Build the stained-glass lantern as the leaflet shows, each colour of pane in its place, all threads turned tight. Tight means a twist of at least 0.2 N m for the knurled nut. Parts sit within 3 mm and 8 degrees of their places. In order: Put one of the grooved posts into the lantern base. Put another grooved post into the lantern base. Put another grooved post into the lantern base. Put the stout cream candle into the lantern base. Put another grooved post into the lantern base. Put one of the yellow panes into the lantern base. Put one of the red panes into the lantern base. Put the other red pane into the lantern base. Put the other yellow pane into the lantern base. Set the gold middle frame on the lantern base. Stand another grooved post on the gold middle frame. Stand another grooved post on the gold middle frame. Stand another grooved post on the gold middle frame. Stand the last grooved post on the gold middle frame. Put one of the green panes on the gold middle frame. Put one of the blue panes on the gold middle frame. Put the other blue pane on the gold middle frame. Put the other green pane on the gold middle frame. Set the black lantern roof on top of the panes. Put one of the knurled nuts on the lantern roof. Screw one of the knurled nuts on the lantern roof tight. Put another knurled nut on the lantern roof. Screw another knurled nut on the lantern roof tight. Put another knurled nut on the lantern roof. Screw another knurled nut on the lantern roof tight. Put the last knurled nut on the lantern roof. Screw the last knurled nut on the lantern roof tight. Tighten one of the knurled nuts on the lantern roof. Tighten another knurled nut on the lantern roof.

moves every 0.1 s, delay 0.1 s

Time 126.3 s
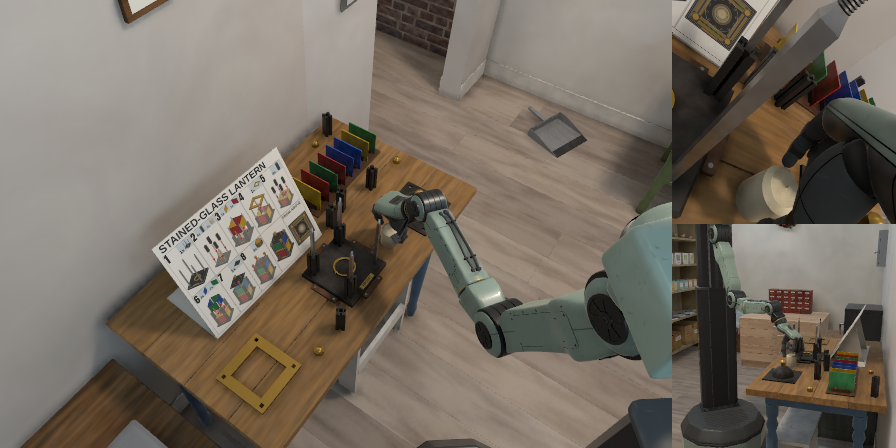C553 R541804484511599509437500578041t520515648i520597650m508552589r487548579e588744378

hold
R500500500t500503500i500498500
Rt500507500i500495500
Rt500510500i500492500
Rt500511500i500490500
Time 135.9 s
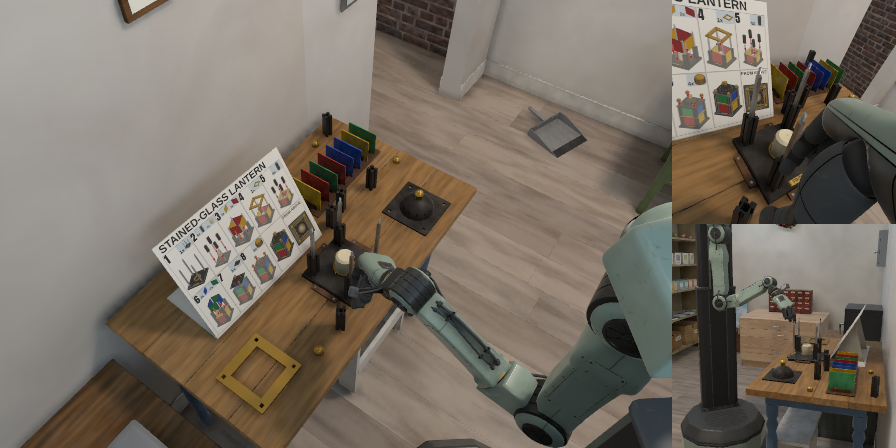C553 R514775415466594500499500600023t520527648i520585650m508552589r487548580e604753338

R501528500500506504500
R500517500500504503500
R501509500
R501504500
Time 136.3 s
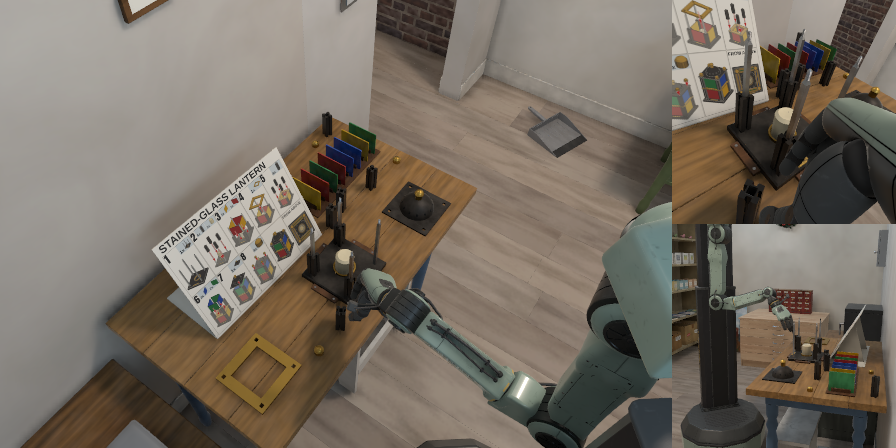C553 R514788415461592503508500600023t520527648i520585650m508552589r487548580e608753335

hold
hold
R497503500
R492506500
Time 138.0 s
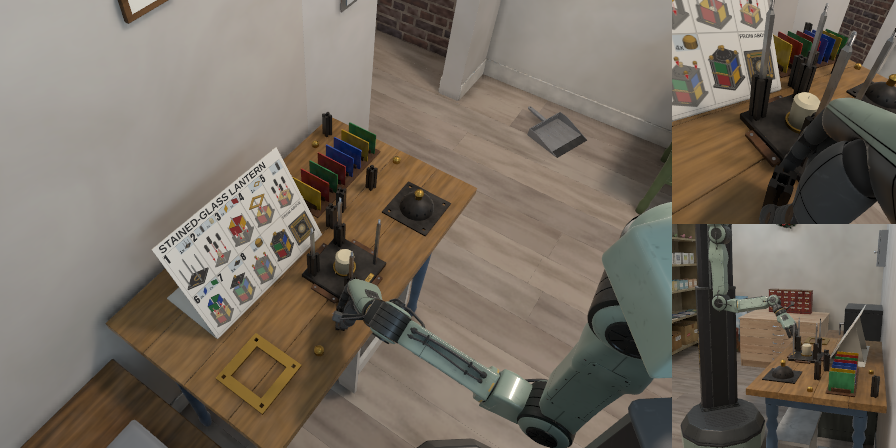C553 R507800415461592503508500600019t520530648i520583650m508552589r487548580e604753338

Rt500510500i501489500
Rt500510500i501490500
Rt500501499i500499499r500500499
Rt501506497i501493497m500500497r500500497
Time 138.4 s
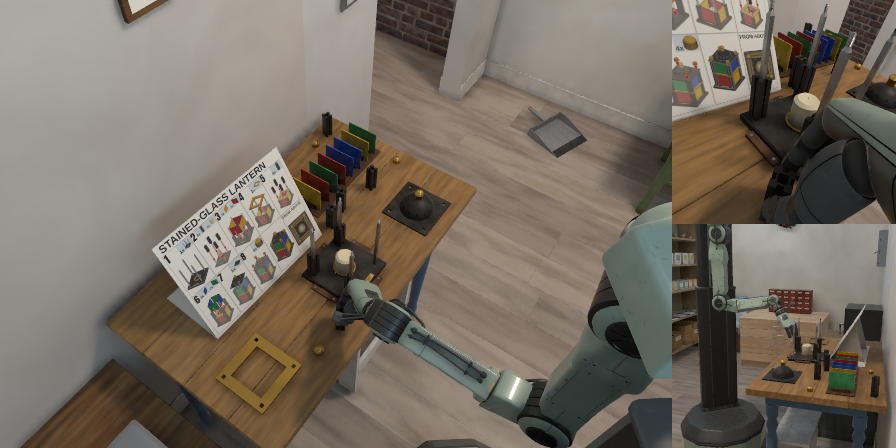C553 R507799415461592503508500600008t520536650i521575651m508552589r487548580e604753338

Rt501512495i502488495m500500496r500500496
Rt501513496r500500496
Rt501514496i502487496m500500496r500500496
Rm500500496r500500497
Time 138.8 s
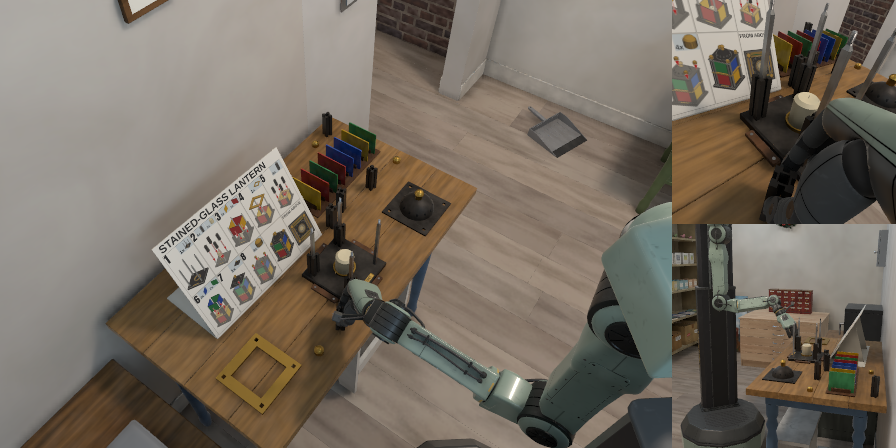C553 R507800415461592503508500600008t520537648i521574649m508552586r487549576e604753338

Rm500500496r500500497
Rm500500496r500501497
hold
R500499500m500500496r500501497
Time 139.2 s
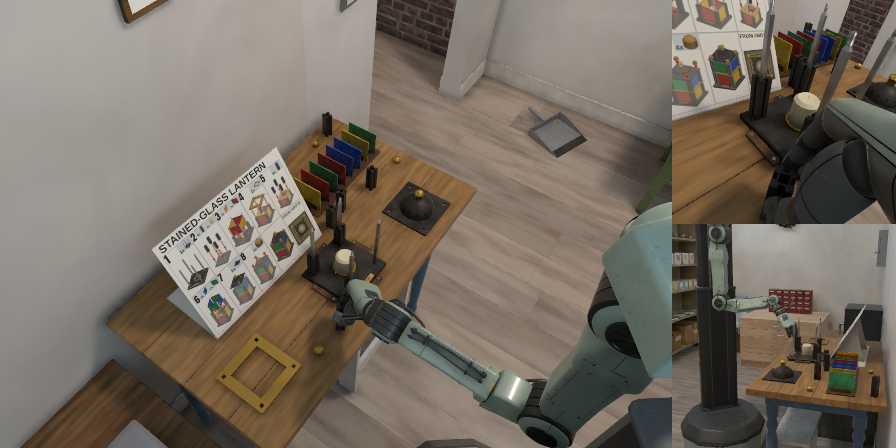C553 R507800415461592503508500600008t519537648i521574649m508553580r487549571e604753338

R501494500
R501488501500501500500m500501497r500501497
R501477502500503500500
R501466503500505500500
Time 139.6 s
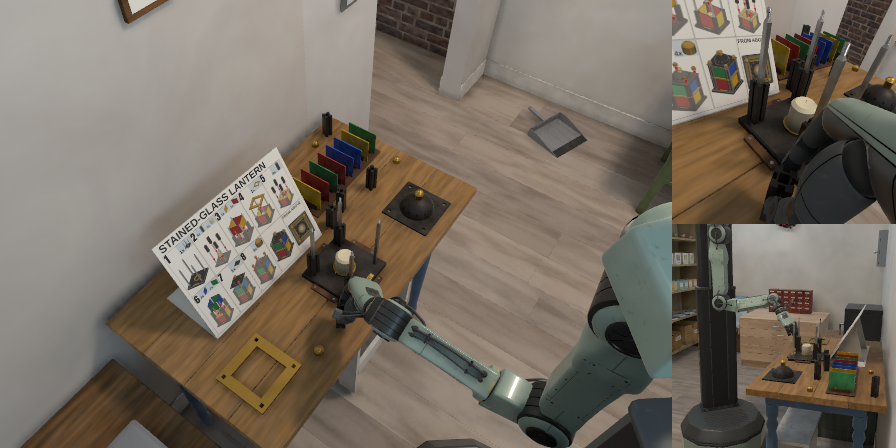C553 R507796415461592504510500600008t519537648i521574649m508553576r487550568e604753338

R502457505500507499500
R503452506500508499500
R503449506500508500500
R503448506500508499500
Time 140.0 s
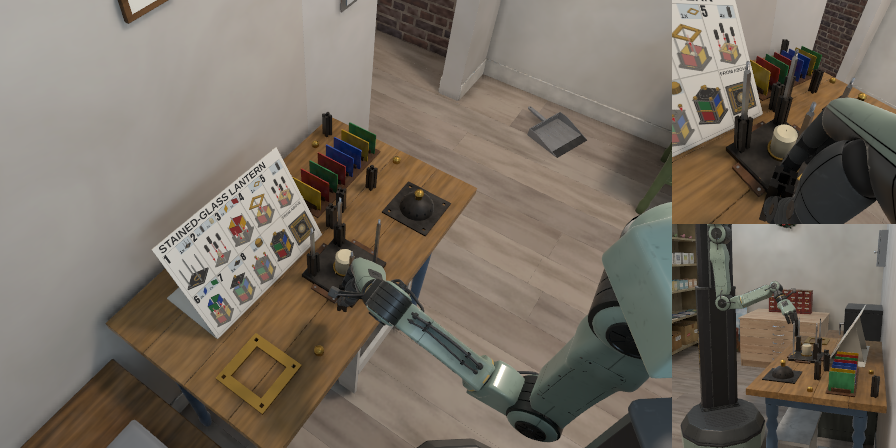C553 R508776418462592508520500598008t519537648i521574649m508554576r487551568e599753341

R503448506499508499500
R504448507499508499500
R506451513500509499500
R510455520500510499500t503514497r500501500
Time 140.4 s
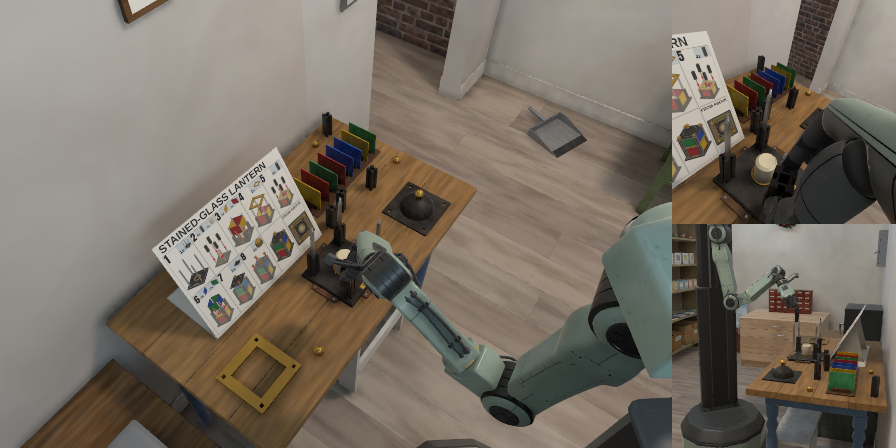C553 R510753421463592513532500595008t519537648i521574649m508554576r487551568e588752347

R515465530500510500500
R520476538500510500500
R523486543500509499500
R523493545500508499500
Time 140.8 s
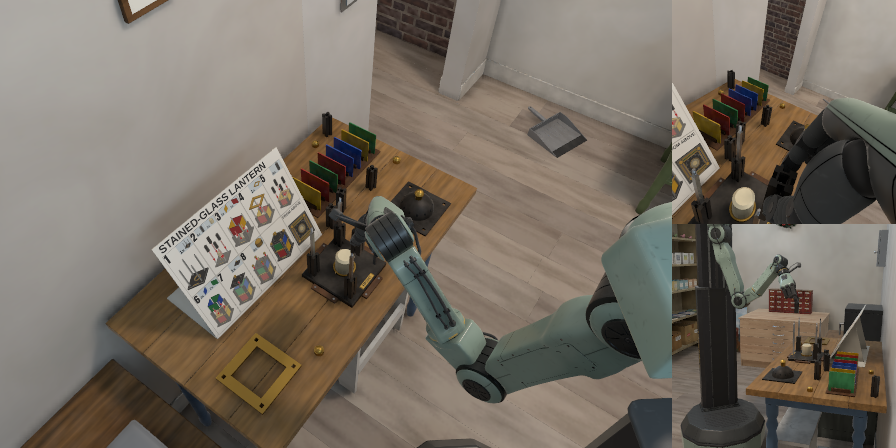C553 R517740435466592518546500589008t520537648i521575650m508554576r487552567e577748357

R522499544500508499500
R521504540501508499500
R518509533501507500500
R513511525501506500500
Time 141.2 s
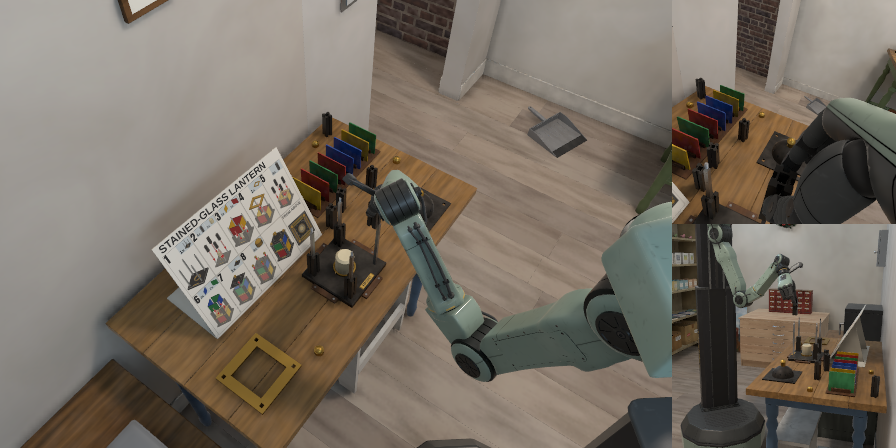C553 R527741454469593521556500583008t520537648i521575650m508554576r487552567e575746367

R508510516501504500500
R505507508501502500500
R502503503
hold
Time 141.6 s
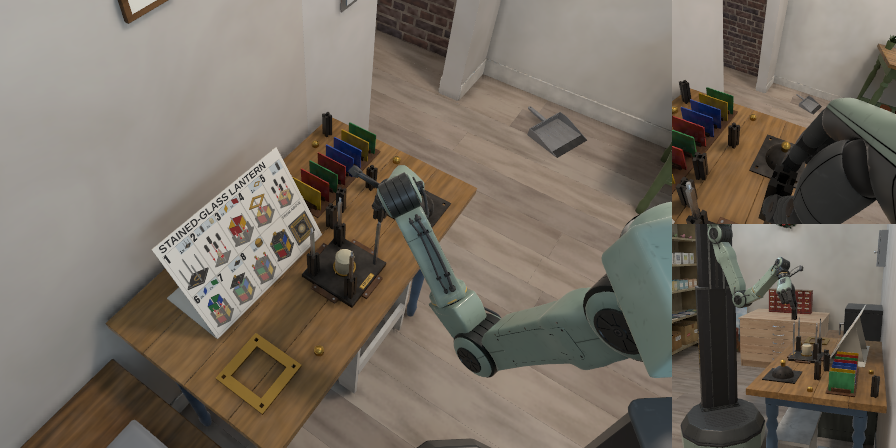C553 R530745461470592523560500580008t520537648i521575650m508554576r487552567e577745369

hold
hold
R500502500500499500500
R500504500500498499500
R500505500500498499500
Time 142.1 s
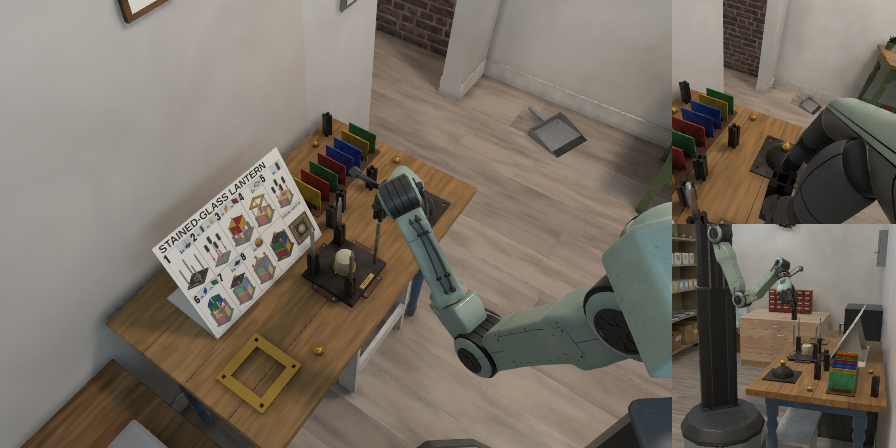C553 R530745461470592523560500580008t520537648i521575650m508554576r487552567e577746369

R500505500
R500505500
R500505500
R500505500
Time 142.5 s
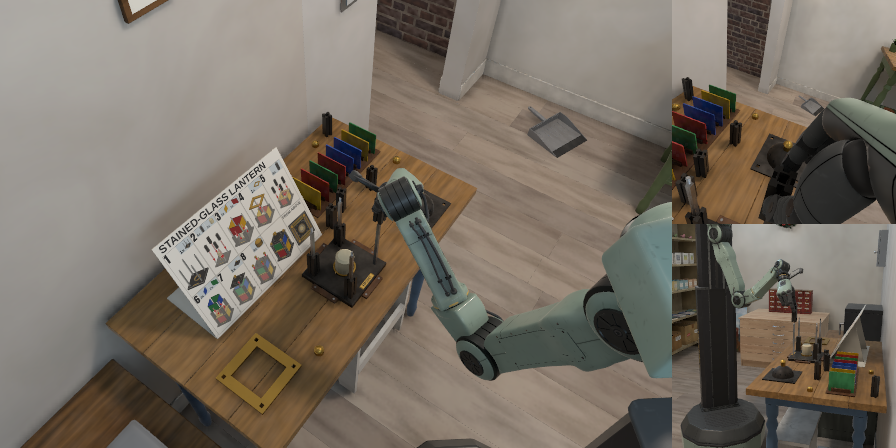C553 R530747461470593522558499581008t520537648i521575650m508554576r487552567e578746368

R501505500
R501505500
R500504500
hold
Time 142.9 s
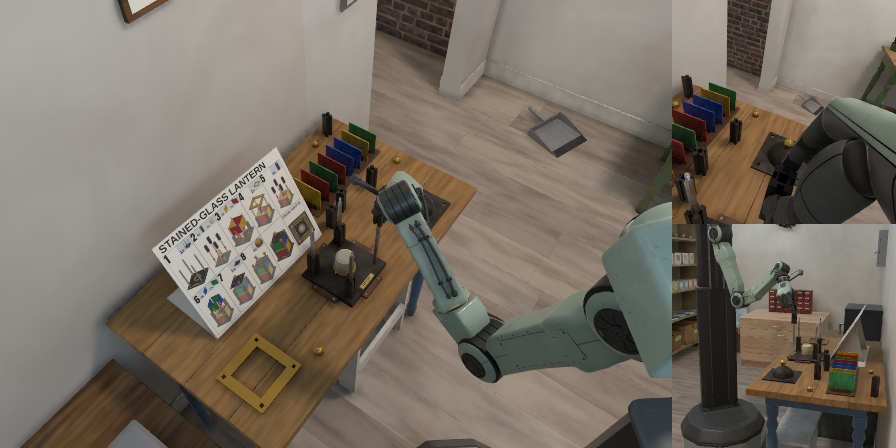C553 R530750461470593522558499581008t520537648i521575650m508554576r487552567e579747367

hold
hold
R501504499
R501511499
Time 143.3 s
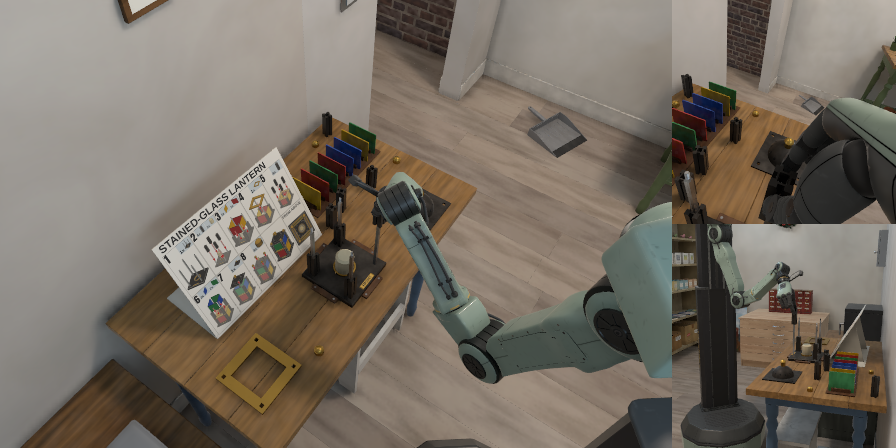C553 R530751461470593523558499581008t520537648i521575650m508554576r487552567e579747366

R500520500
R500528500
R500533500
R500534500
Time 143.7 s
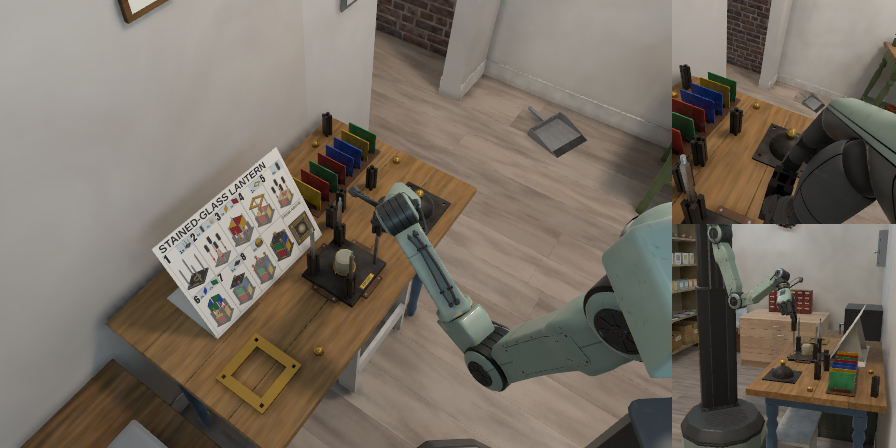C553 R530761461470593522558499581008t521537648i521575650m508554576r487552567e582748363

R501534500t501513496
R501534500
R500535499
R500534500
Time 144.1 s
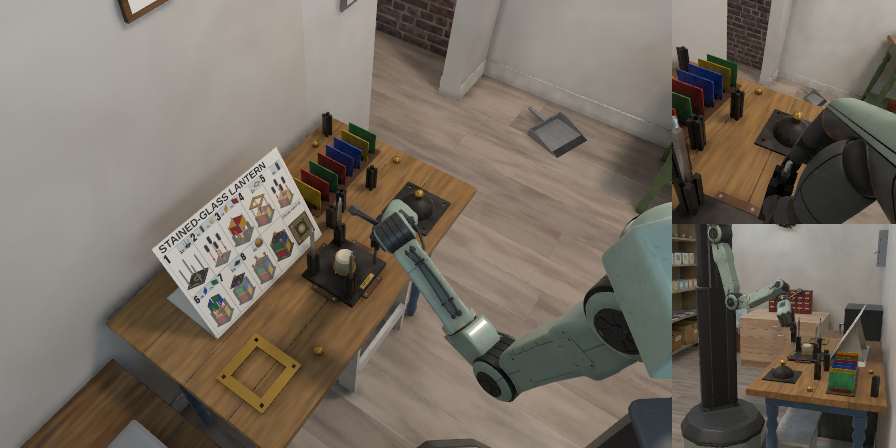C553 R530777461470593522558499581008t520537648i521575650m508554576r487552567e586750359

R501533500
R501532500
R500526500
R500519499
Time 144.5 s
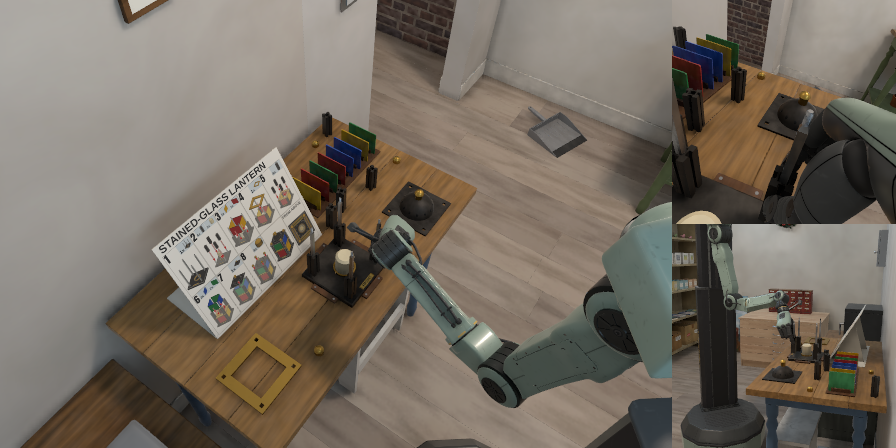C553 R530791461470593522558499581008t520537648i521575650m508554576r487552567e588751356

R501512499
R501508500
R500504500
hold
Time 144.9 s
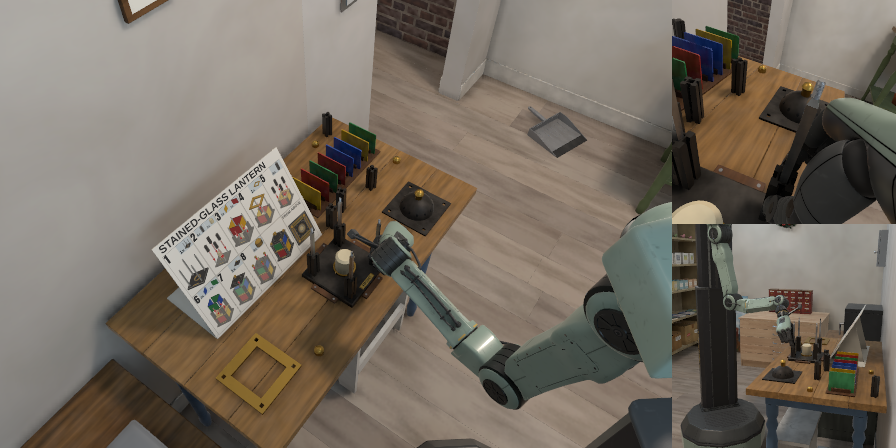C553 R530796461470593523558499581008t520537648i521575649m508554576r487552567e588751356

hold
R500500501500500500500
hold
R500501500
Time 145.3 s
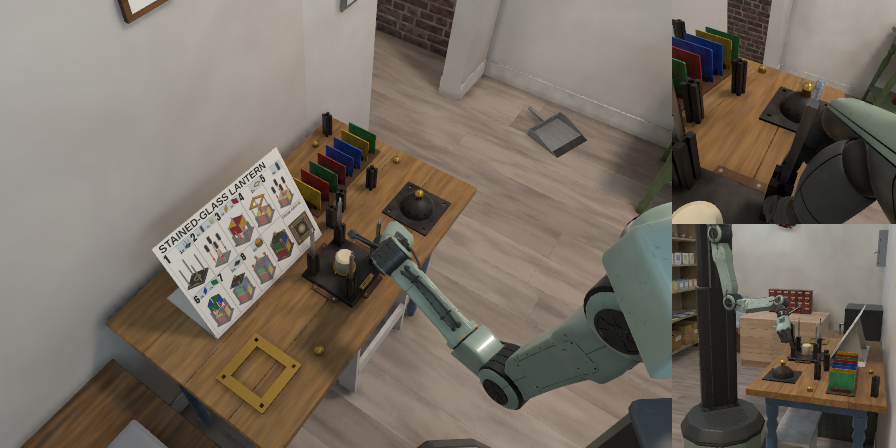C553 R530796461470593523558499581008t520537648i521575649m508554576r487552567e589751355

hold
R500500500
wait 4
Rt500506499i501494499
Rt500499500i500501500
hold
hold
Rt500499500i500501500
Rt500499500
Rt500495500i499505500m500500501r500499501
Rt500492500i499508500m500499507r500498506
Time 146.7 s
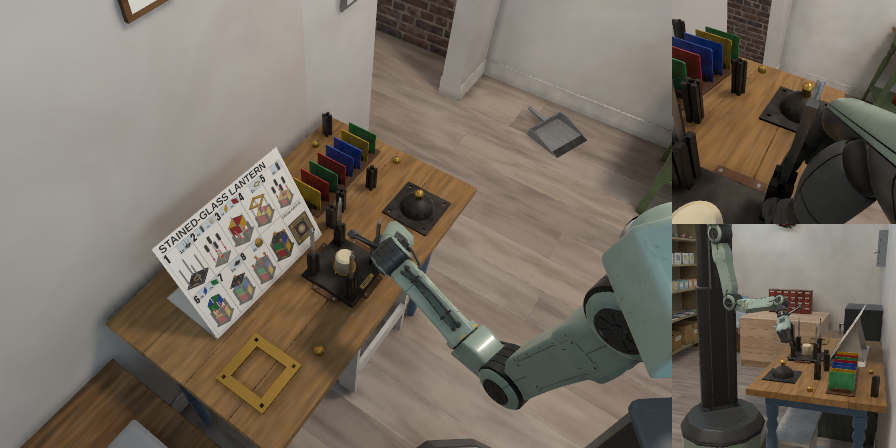C553 R530796461470593523558499581012t520535648i521577650m508554576r487552567e589751355

Rm500498509
Ri499504500m500499509r500499507
Rm500500506r500499506
Rm500500503r500499505
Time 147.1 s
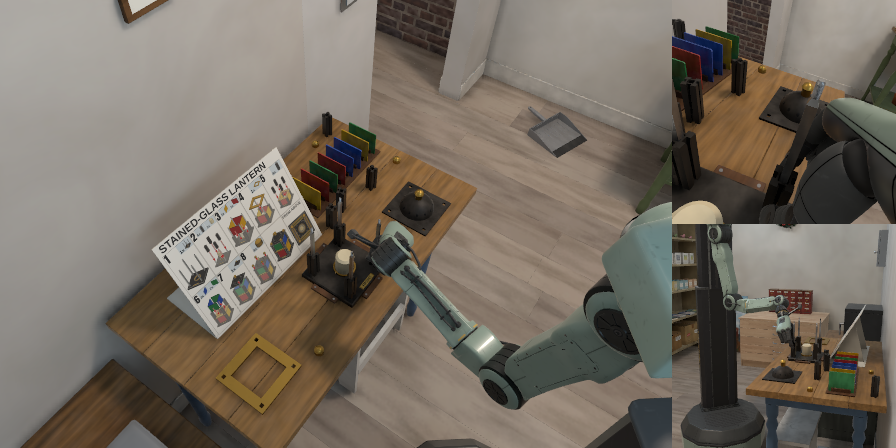C553 R530796461470593523558499581022t520527648i520585650m508552585r487549574e589751355

Rm500501502
Rm500501502
Rr500500501
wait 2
R500498500
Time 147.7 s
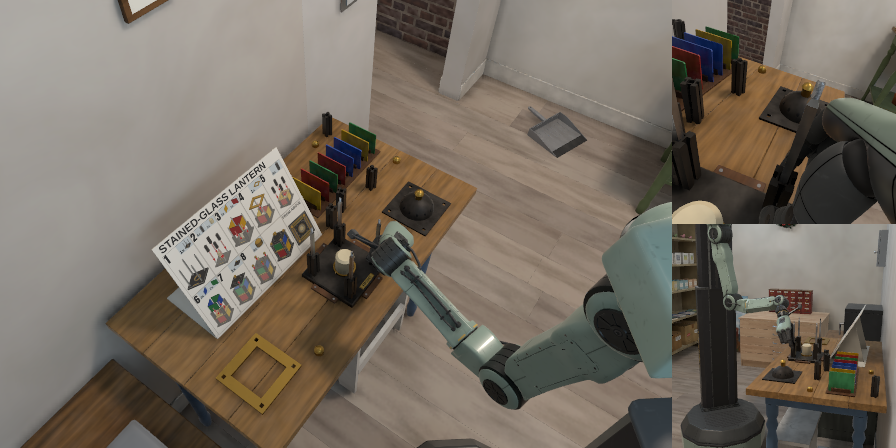C553 R530796461470593523558499581023t520527648i520586650m508553589r487548580e588751355

R500495500
R500486500499499500500
R500475500
R500465500500500500500
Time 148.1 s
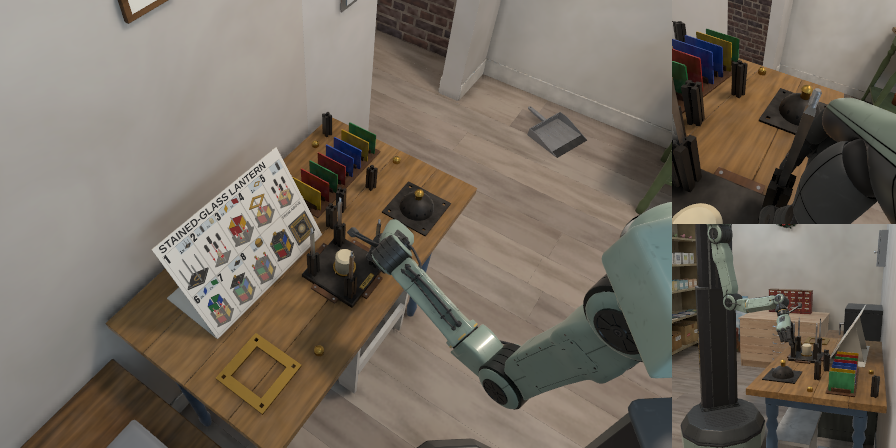C553 R530793461470593522558499582023t520527648i520586650m508553589r487548580e588751356

R500457500
R500455501
R500456501
R500462501
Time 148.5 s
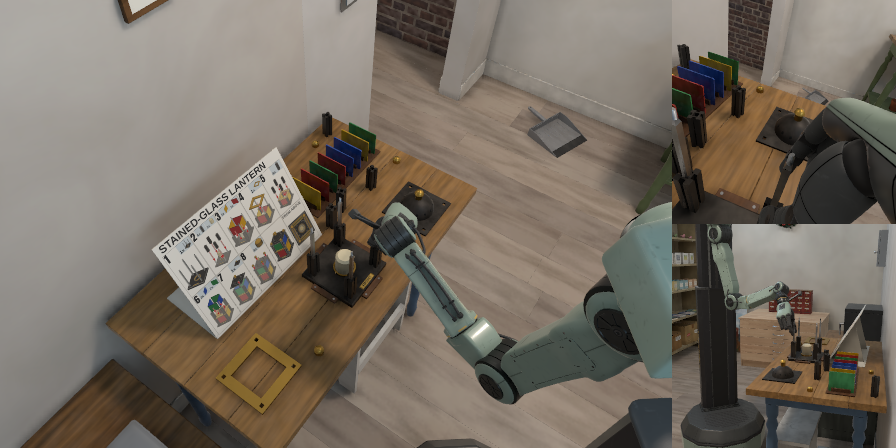C553 R530775461469593523558499582023t520527648i520586650m508553589r487548580e586750358

R500469501
R500478500
R500486500
R500493501
